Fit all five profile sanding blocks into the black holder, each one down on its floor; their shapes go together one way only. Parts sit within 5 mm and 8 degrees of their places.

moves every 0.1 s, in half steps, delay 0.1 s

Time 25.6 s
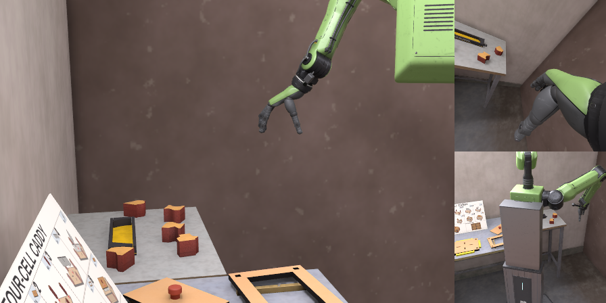C510 R542561686500600500407500536096t515488623i521606624m504606625r487607622e600450684

hold
R500502494500496498500
R503504486500488494500
R503506478501478490500
R506506470503470486500
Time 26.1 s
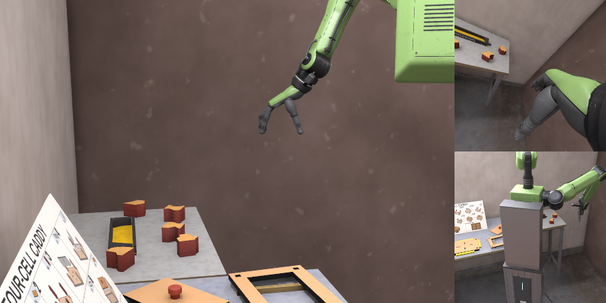C510 R542562684503600500405502530096t515488623i521606624m504606625r487607622e600449684

R508508466503466486500
R510508465503464486500
R510506469501468486500
R508504474501474488500
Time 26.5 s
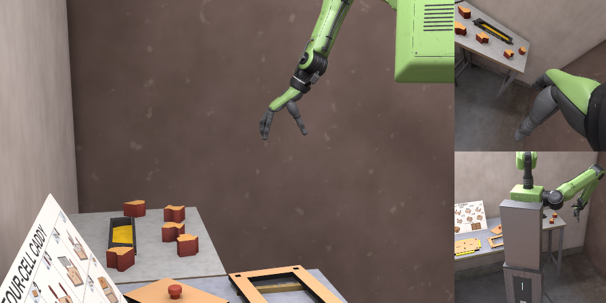C510 R544563677513599505401512506096t515488623i521606624m504606625r487607622e595448681

R505502482500482492500
R505502490500488496500
R502500494500492498500
hold
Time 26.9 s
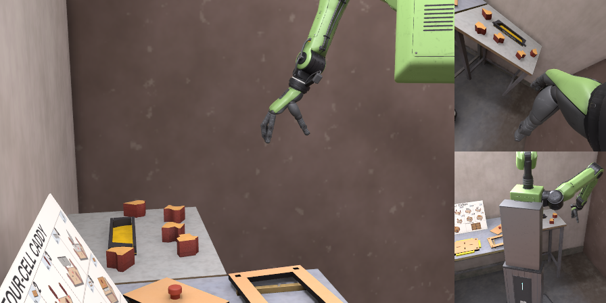C510 R546564674517598507402517494096t515488623i521606624m504606625r487607622e593447680

hold
R500500500
B500500496
B500500486
B500500471
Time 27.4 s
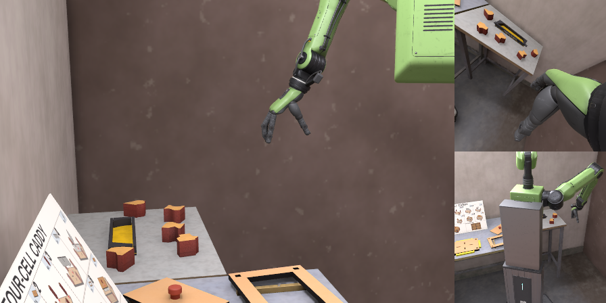C510 R546564674517598507402518494096t515488623i521606624m504606625r487607622e593447680

R502500502 B500500456
B500500444
B500500436
R502500500 B500500429
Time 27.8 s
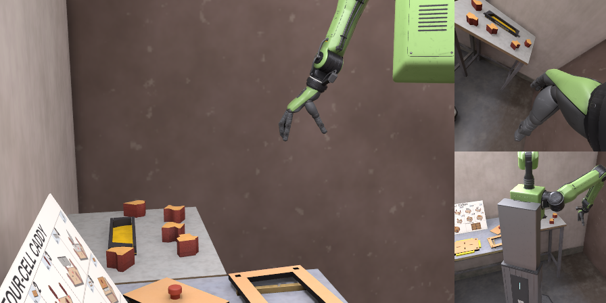C510 R562564685518598504402518507096t515488623i521606624m504606625r487607622e607447683

R502500500500502500500 B500500425
B500500424
B500500427
R499500498 B500500432
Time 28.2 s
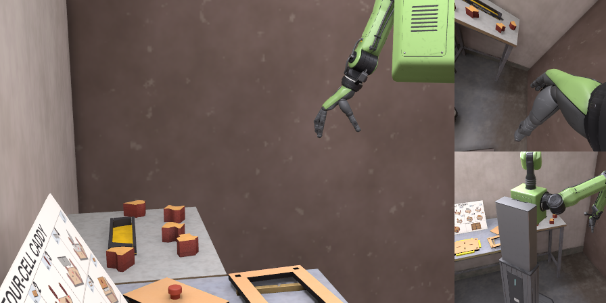C510 R591564696518598500406517529096t515488623i521606624m504606625r487607622e634447685

B500500440
B500500451
B500500463
R497498499 B500500477
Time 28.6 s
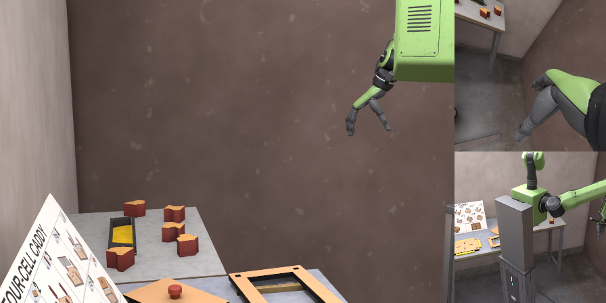C510 R614564700518598497412517544096t515488623i521606624m504606625r487607622e656447681

B501500492
R496498500 B509500511
R496500500 B523501530
R493502504499498498500 B538502548
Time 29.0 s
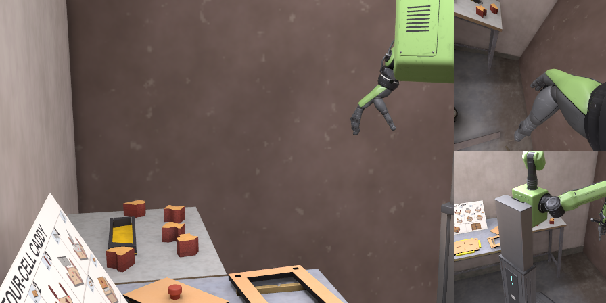C510 R614563701517598497412517545096t515488623i521606624m504606625r487607622e659447681

R487506509 B547502558
B550503561
B547503559
B539502548
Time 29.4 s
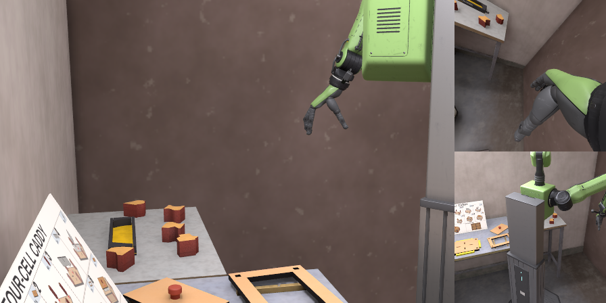C510 R575564712519598500406518528096t515488623i521606624m504606625r487607622e627447698

B525501529
R509496496 B510500512
B501500504
B498500506
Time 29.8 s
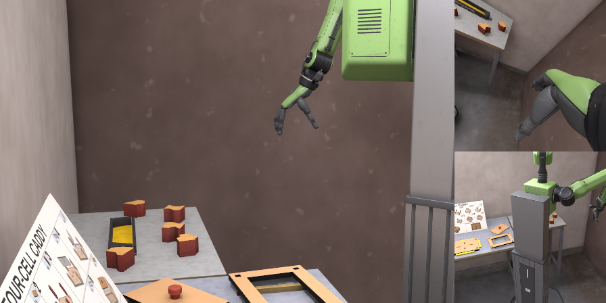C510 R558564715519598501404518521096t515488623i521606624m504606625r487607622e605447706

B499500512
B500500518
B501500522
B500500527
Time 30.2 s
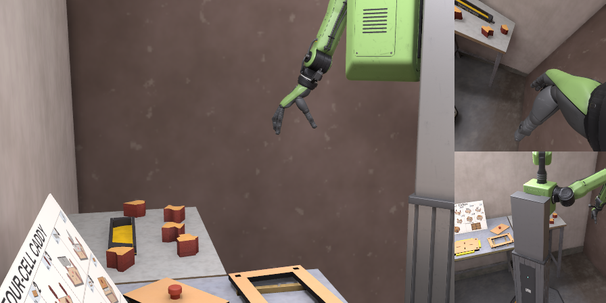C510 R555564712518598502403518518096t515488623i521606624m504606625r487607622e603447706

B500500531
B500500535
B500500539
B500500543
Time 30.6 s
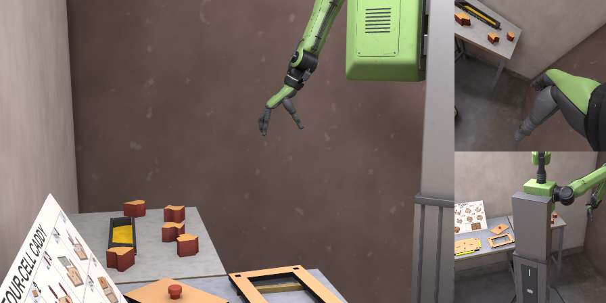C510 R541564706518598504402518507096t515488623i521606624m504606625r487607622e588447705

B500500547
R498500498 B500500551
B500500556
B500500560
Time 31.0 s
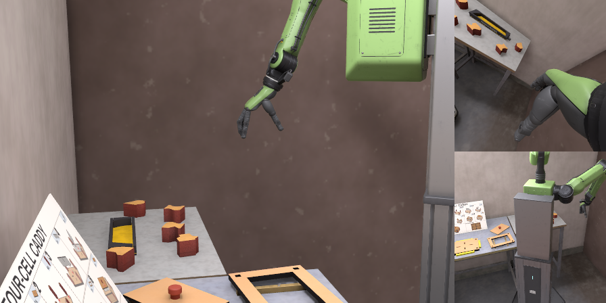C510 R526564697517598506402518494096t515488623i521606624m504606625r487607622e575447702

B500500562
B500500565
B500500569
B500500572
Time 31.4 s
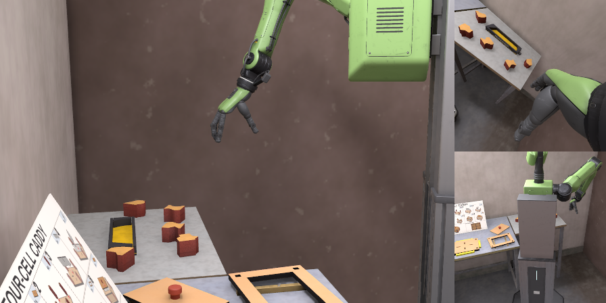C510 R503564677516598510405518474096t515488623i521606624m504606625r487607622e548447692

R501498498 B500500575
B500500577
B500500579
B500500581
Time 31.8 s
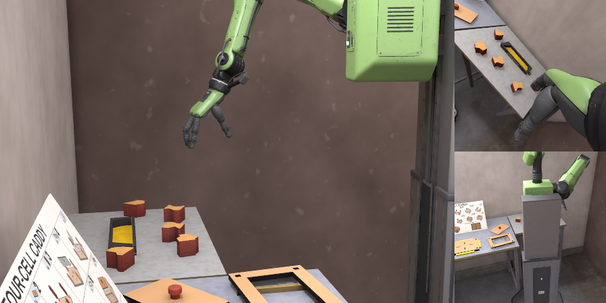C510 R487564655513598513412518456096t515488623i521606624m504606625r487607622e531446681

B500500584
B500500585
B500500587
B500500588
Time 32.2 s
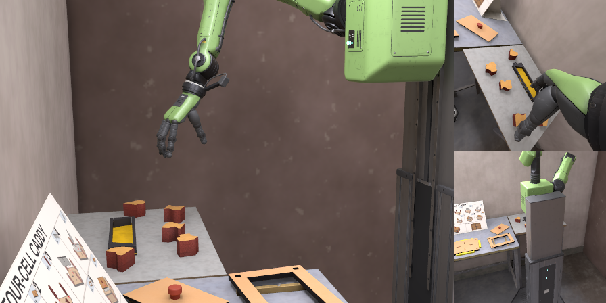C510 R473564624510598516426518435096t515488623i521606624m504606625r487607622e509446660

B500500589
B500500589
B500500590
B500500590
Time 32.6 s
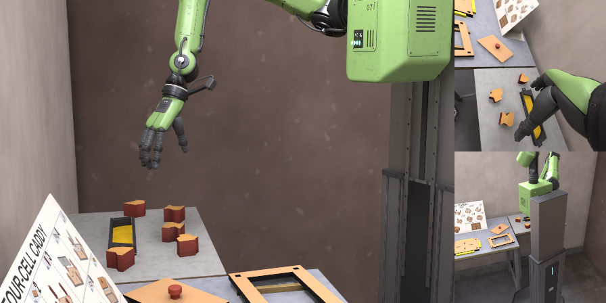C510 R467564589506598518445518418096t515488623i521606624m504606625r487607622e493446633

B500500590
B500500590
B500500590
B500500588
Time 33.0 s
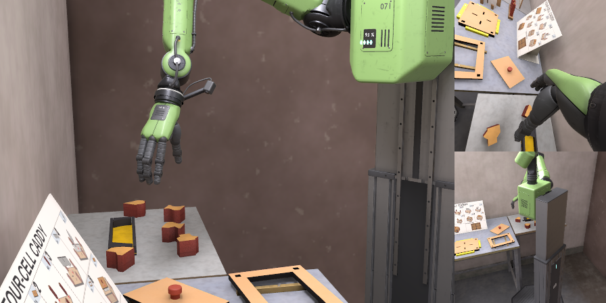C510 R471564552501598519468518407096t515488623i521606624m504606625r487607622e484446601

B500500587
B500500586
B500500584
B500500582
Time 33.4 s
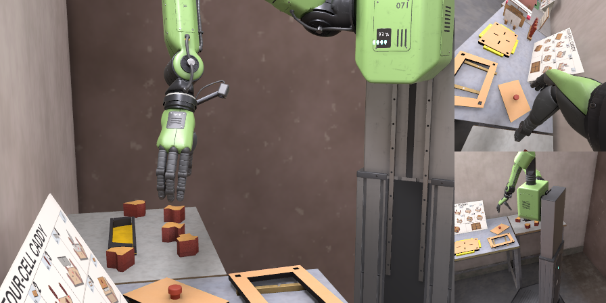C510 R483564519496598518493518402096t515488623i521606624m504606625r487607622e484446570

B500500580
B500500578
B500500575
B500500572
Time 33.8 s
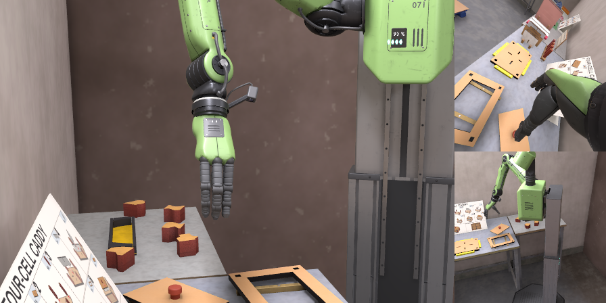C510 R502564492492598517516518403096t515488623i521606624m504606625r487607622e490446542

B500500570
B500500567
R500500500 B500500563
B500500559
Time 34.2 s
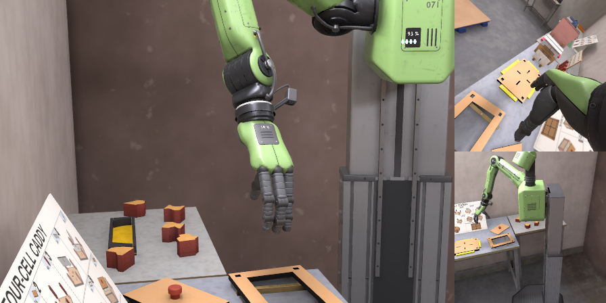C510 R522564473489598515535518408096t515488623i521606624m504606625r487607622e502446519

B500500555
B500500552
B500500548
B500500544
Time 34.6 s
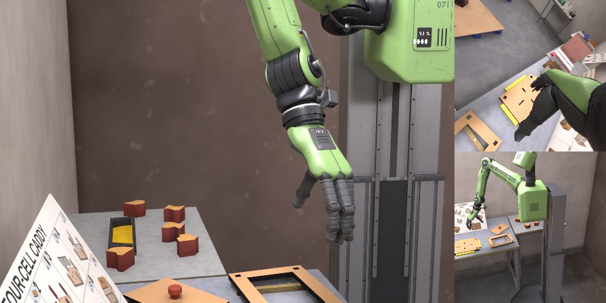C510 R541564461486598513550518415096t515488623i521606624m504606625r487607622e514447502

B500500539
R499500502 B500500535
B500500531
B500500527
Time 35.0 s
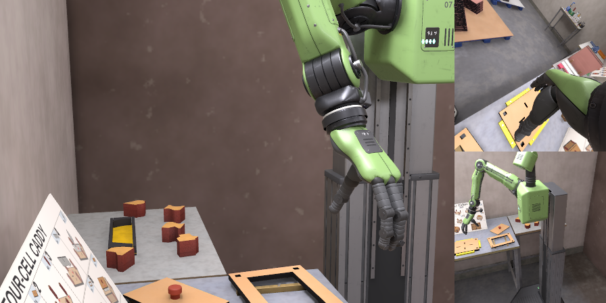C510 R555564455485598511559518421096t515488623i521606624m504606625r487607622e524447492

B500500522
B500500517
B500500512
R497500500 B500500508
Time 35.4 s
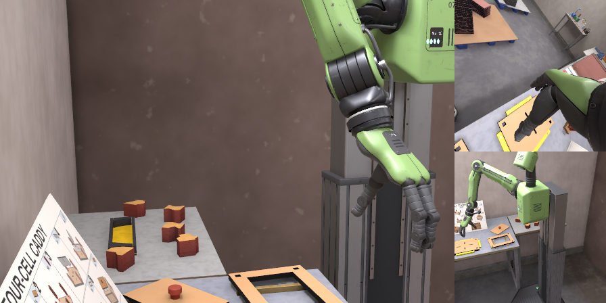C510 R563564452484598510564518425096t515488623i521606624m504606625r487607622e530447487

hold
R500500500
hold
hold
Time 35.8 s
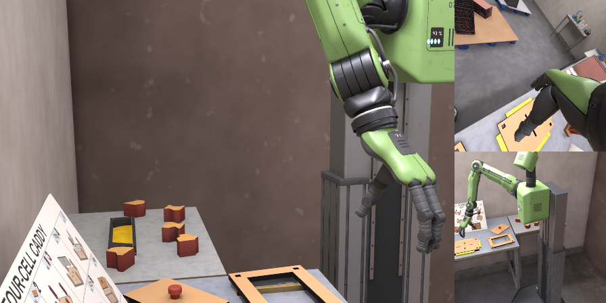C510 R564564452484598510564518426096t515488623i521606624m504606625r487607622e532447486

B497500500
B489500499
B477500499
B465500498
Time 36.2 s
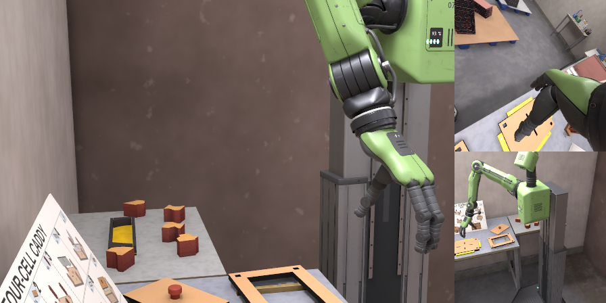C510 R564565454484598510564518426096t515488623i521606624m504606625r487607622e531447487

B454500497
B445500496
B439500495
B435500495
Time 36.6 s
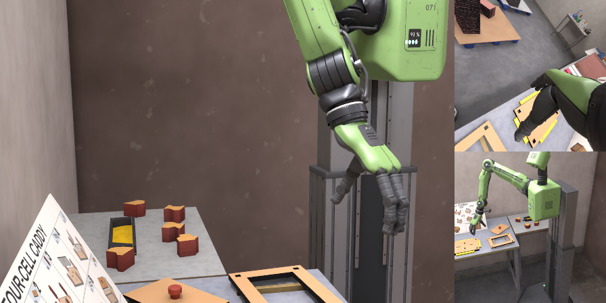C510 R557564474484598510564518425096t515488623i521606624m504606625r487607622e526447505

B433500495
B434500495
B437500495
B443500496
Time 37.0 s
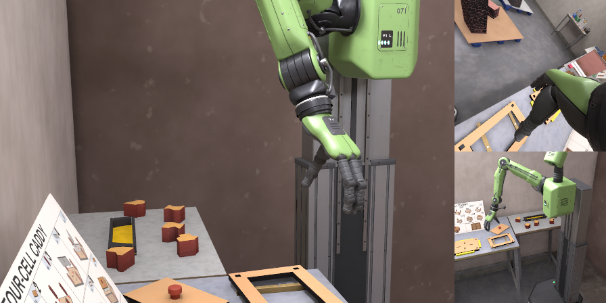C510 R548564502485598510563518424096t515488623i521606624m504606625r487607622e517447533

B450500497
R501502496 B460500497
B471500497
B483500498
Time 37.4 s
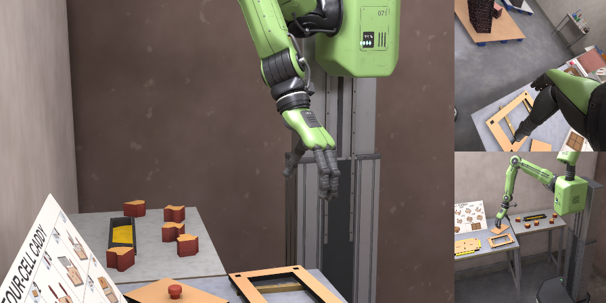C510 R541564522485598510562517423096t515488623i521606624m504606625r487607622e511447555

B494500498
B500500493
B501500483
B500500470
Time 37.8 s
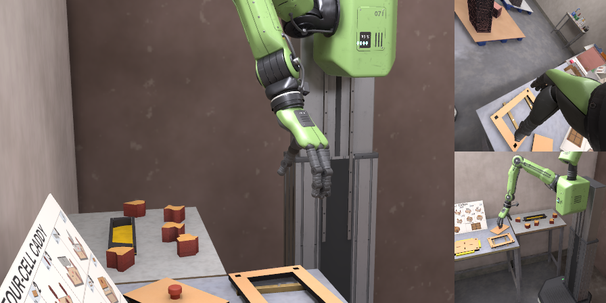C510 R538564525485598511560518422096t515488623i521606624m504606625r487607622e507447561

B500500459
R497498505 B500500449
B500500441
B500500434
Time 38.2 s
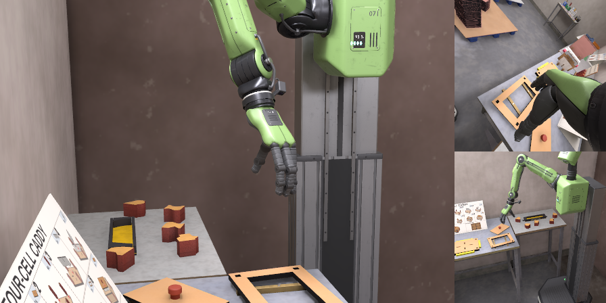C510 R520564534487598513548518414096t515488623i521606624m504606625r487607622e494447574

R500500500 B500500427
B500500423
R498500504 B500500420
B500500419
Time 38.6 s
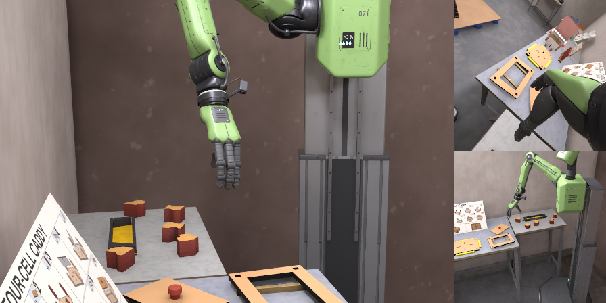C510 R497564549489598515531518407096t515488623i521606624m504606625r487607622e482447590

B500500419
B500500422
B500500425
B500500430
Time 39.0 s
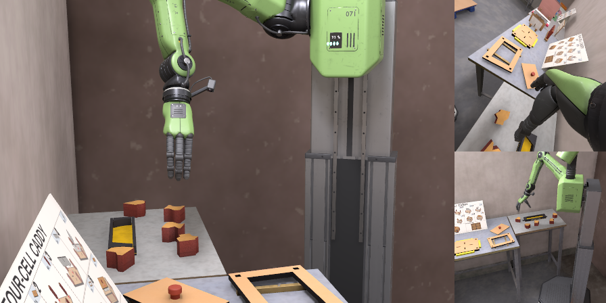C510 R473564576494598517506518402096t515488623i521606624m504606625r487607622e468447623

B500500436
B500500444
R502498498 B500500454
B500500465
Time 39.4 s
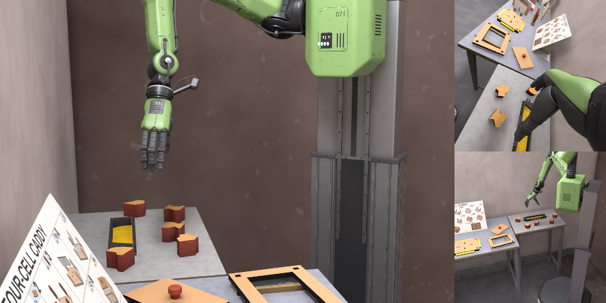C510 R462564594497598518490517402096t515488623i521606624m504606625r487607622e464447639

B500500475
R502500498 B499500485
R501500496
hold
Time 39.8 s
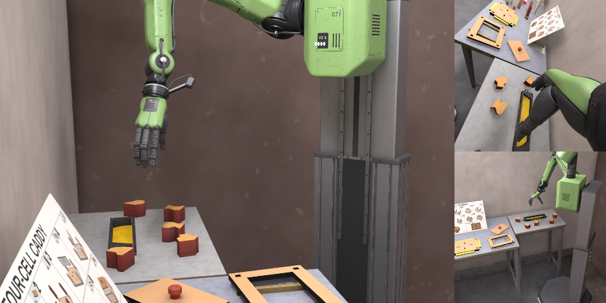C510 R458564602498598518484517403096t515488623i521606624m504606625r487607622e464447649

hold
hold
R500500500
hold
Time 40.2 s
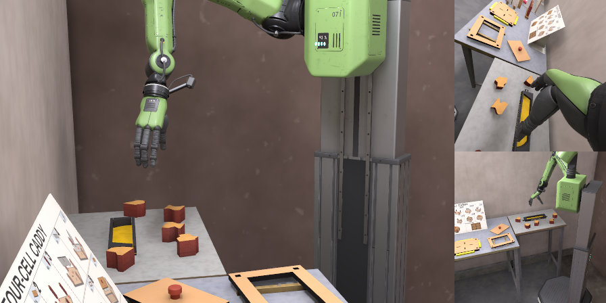C510 R459564602498598518484518403096t515488623i521606624m504606625r487607622e464447649

hold
E495500
E477498
E449496
E416493
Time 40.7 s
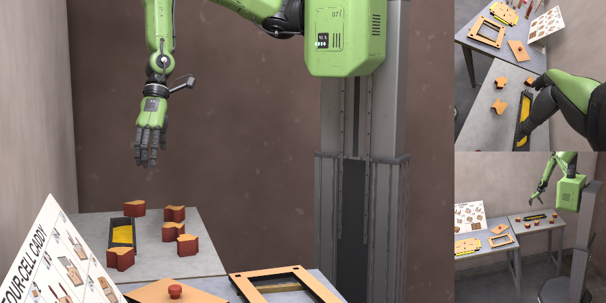C510 R459564602498598518484518403096t515488623i521606624m504606625r487607622e464447649

E386490
E362488
E347487
E342487
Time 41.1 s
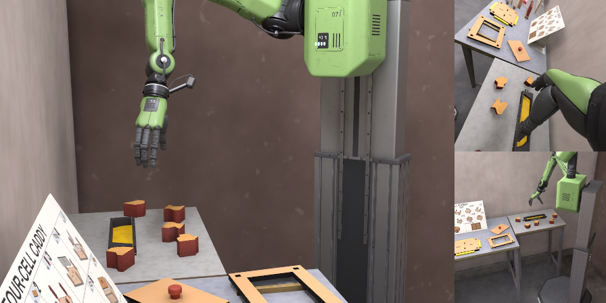C510 R459564602498598518484518403096t515488623i521606624m504606625r487607622e464447649

E347488
E362489
E386491
E417493
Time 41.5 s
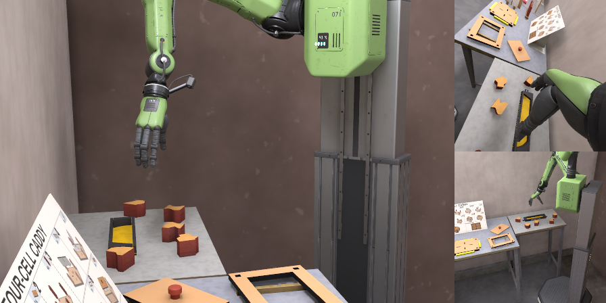C510 R459564602498598518484518403096t515488623i521606624m504606625r487607622e464447649

hold
hold
hold
hold
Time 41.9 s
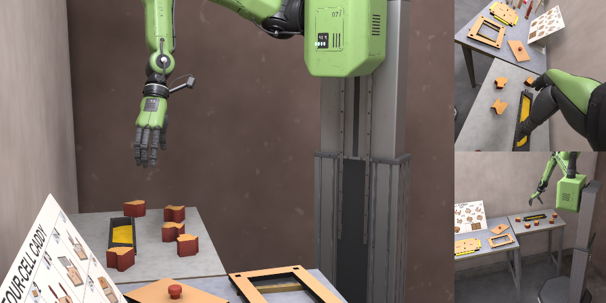C510 R459564602498598518484518403096t515488623i521606624m504606625r487607622e464447649

hold
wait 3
Ri499500500m500491500r500498500
Ri497500500m500470494r500475500
Ri495500500m501447474r501445484
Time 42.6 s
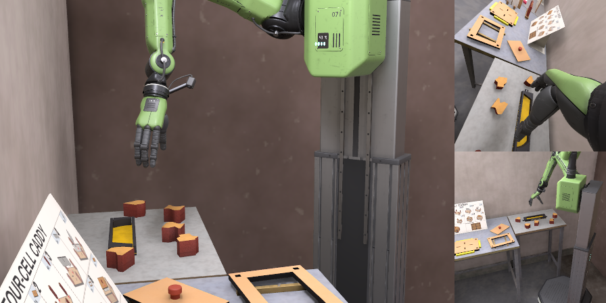C510 R459564602498598518484518403096t515488623i520606624m504594625r487600622e464447649

Ri495500500m502449453r502441459
Rm502470457r503462446
Rr501489464
Rr501499484
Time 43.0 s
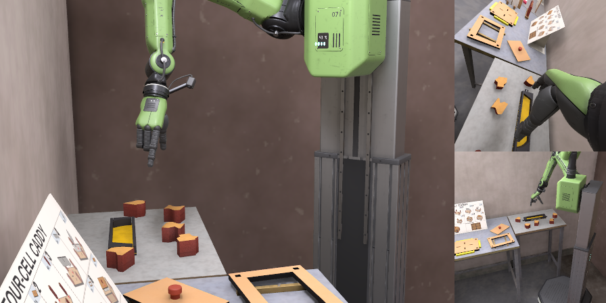C510 R459564602498598518484518403072t515488623i515605624m506544578r490540575e464447649

Rm500500498r500500495
hold
hold
hold
hold
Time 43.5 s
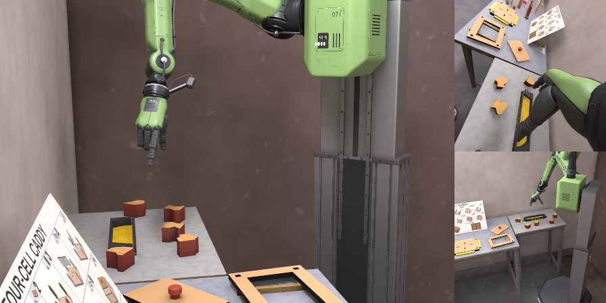C510 R459564602498598518484518403072t515488623i515605624m506544574r490540566e464447649

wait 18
R496502508494510498500t500505502i500490502
R490504518488522496500t500512502i500483502
R484506532482536492500t500511501i500484501
R481508540478546490500t500512500i500496500
